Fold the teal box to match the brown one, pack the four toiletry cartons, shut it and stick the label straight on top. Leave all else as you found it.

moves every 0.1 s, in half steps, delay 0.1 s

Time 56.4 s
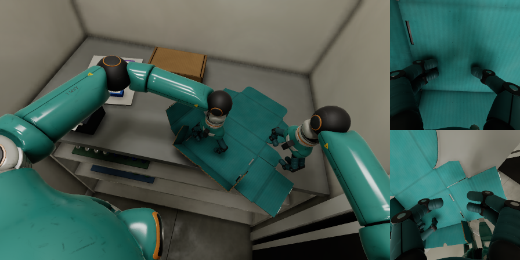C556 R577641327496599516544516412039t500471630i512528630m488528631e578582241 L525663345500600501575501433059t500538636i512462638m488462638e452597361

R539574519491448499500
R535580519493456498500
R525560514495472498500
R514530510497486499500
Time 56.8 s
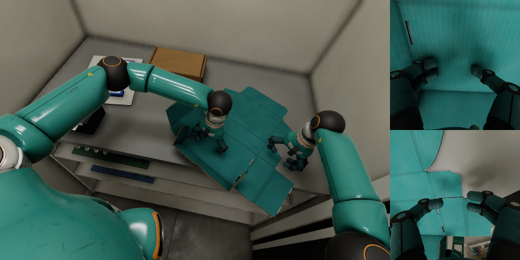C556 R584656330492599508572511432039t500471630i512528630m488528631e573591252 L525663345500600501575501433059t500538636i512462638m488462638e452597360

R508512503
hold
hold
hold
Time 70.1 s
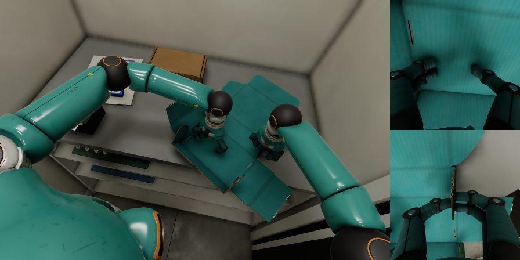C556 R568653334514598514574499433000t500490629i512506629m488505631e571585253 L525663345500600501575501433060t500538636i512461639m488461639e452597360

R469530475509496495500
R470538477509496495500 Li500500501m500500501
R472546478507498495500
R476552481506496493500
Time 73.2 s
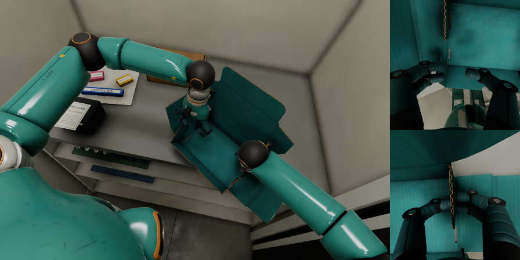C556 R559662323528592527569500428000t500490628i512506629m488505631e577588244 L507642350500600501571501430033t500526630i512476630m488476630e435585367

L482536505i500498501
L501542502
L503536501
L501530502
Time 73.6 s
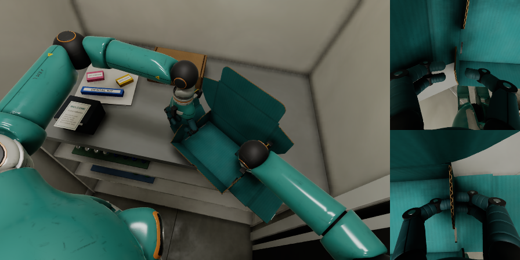C556 R559662323528592527569500428000t500491628i512506629m488505631e577588244 L500646352499600500570501428032t500525629i512476630m488476630e427587369

L500520500
L502512499
hold
L501504502
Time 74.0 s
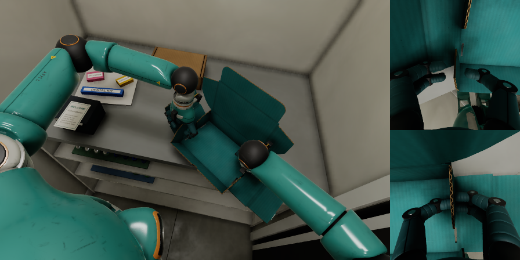C556 R559662323528592527569500428000t500491628i512506629m488505631e577588244 L500651352499600500570501428032t500525629i512476630m488476630e428590369

hold
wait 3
L501504504
hold
hold
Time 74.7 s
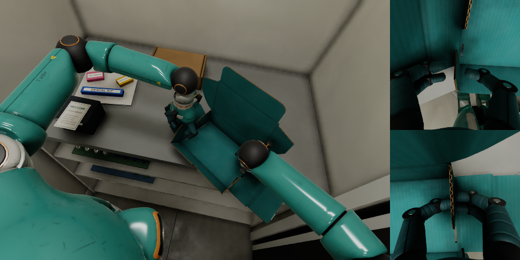C556 R559662323528592527569500428000t500491628i512506629m488505631e577588244 L500651352499600500570501429032t500525629i512476630m488476630e427590369

hold
Lt500495500i500505500m500505500
hold
Lt500495500
Lt500497500i500505500m500505500
Rm500484488 Lt500498500i500505500m500505500
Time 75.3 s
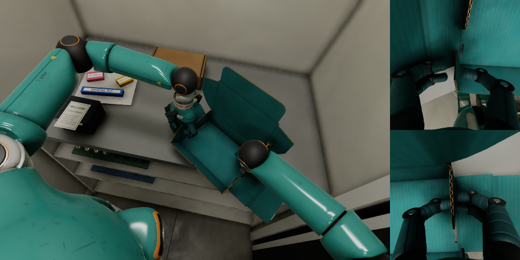C556 R559662323528592527569500428000t500491628i512506629m488505631e577588244 L500651352499600500570501429023t500521629i512480630m488480630e427590369

Lt500498500i500505500
Lt500497500i500505500m500505500
Lt500496500i500505500m500505500
Lt500496500i500505500
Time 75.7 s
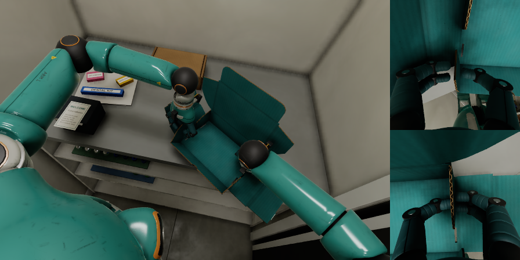C556 R559662323528592527569500428000t500490628i512506629m488505631e577588244 L500651352499600500570501429016t500518629i512486630m488485630e427590369

Lt500496500i500505500m500505500
Lt500496500i500505500m500505500
Lt500496500i500505500
Lt500496500i500505500m500505500
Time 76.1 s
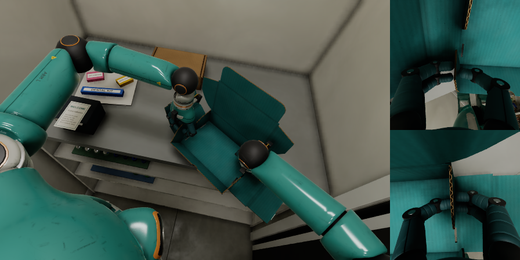C556 R559662323528592527569500428000t500490628i512506629m488505631e577588244 L500651352499600500570501429006t500514630i512491630m488491630e427590369

Lt500500499i500501500m500500501
Lt500494495i500505496m500504497
Lt500488491i500510493m500508494
Lt500483488i500513490m500512491
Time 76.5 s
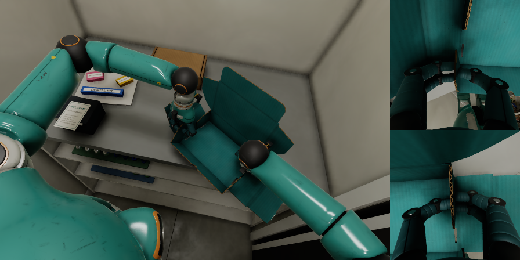C556 R559662323528592527569500428000t500490628i512506629m488505631e577588244 L500651352499600500570501429001t500512629i512493631m488494630e427590369

Lt500484489m500510494
L504502505t500483489i500514492m500511494
L512506508500502500500
L519512512m500512493
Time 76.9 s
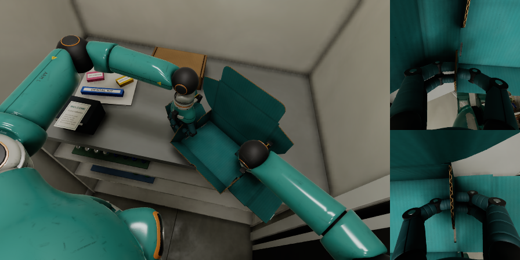C556 R559662324528592527569500428000t500490628i512506629m488505631e577588244 L500651352499600500570500429000t500511629i512495629m488496629e428590369

L521518516
R500516500501500497500 L521524516
R500516500510500488500 L520526514
R499516498518500480500 L521528511
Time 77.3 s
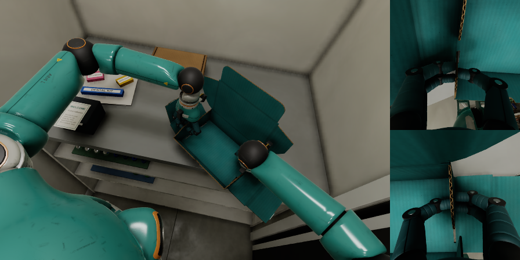C556 R559662324531591529569500428000t500490628i512506629m488505630e577589244 L505654355499600500570500428000t500510628i512495631m488495629e433592368

R501516497519498478500 L521530511
R501514497518498480500 L516524509501500497500
R500514500515500484500
R500514500513500484500 L504506500t500485490i500514489m500514492
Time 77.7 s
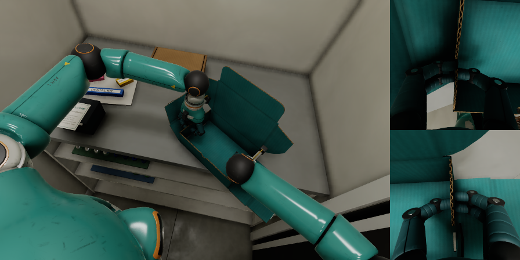C556 R559662324542581541570500428000t500490628i512505631m488505630e577591243 L508658357499600499569500428000t500509628i512495631m488494629e435594367

R500514500515500484500
R500514500514500486500
hold
R502514499503500497500
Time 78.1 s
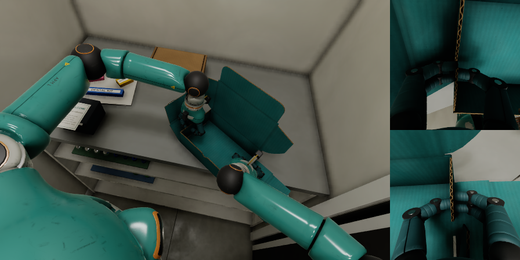C556 R559662324551571549569500428000t500490628i512505631m488505629e577594243 L508658358499600500569500428000t500509628i512495631m488494629e435594367

Ri500487490m500485491
hold
hold
L503500501500500500500
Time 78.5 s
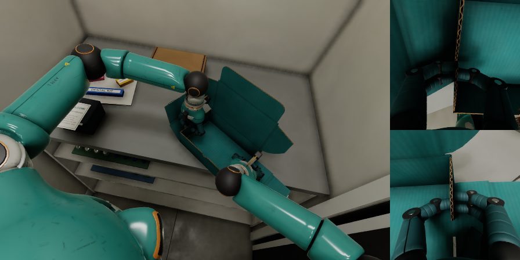C556 R559662324551570550569500428000t500490628i512505631m488505629e577594243 L508658357499600500569500428000t500509628i512495631m488494629e435594367

hold
Ri500486489m500485492 L503502501
hold
L501500502500500500500
hold
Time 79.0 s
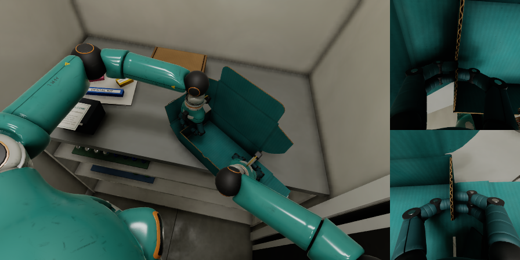C556 R559662324551570550569500428000t500490628i512505631m488505629e577594243 L508658358499600500569500428000t500509628i512495631m488494629e435594367

L503502501i500515488
Ri500485488m500486493
Lt500490494i500511492m500510495
L502506499t500497499i500503498m500503499
L504508499t500501500i500499500m500499500
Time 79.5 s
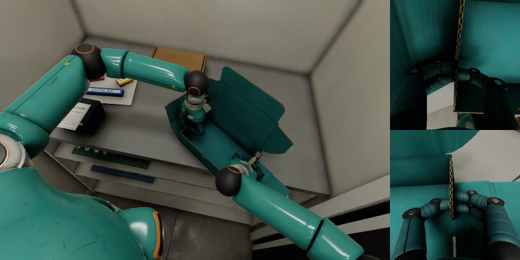C556 R559662324551570550569500428000t500490628i512505631m488505629e577594243 L508658358499600500569500428000t500510629i512495631m488495629e435594367

L504506499499498498500t500502500i500498500m500498500
Lt500504500i500497500m500497500
Ri500485487m500487494 L501504502t500505500i500495500m500495500
Lt500514502i500485500m500485501
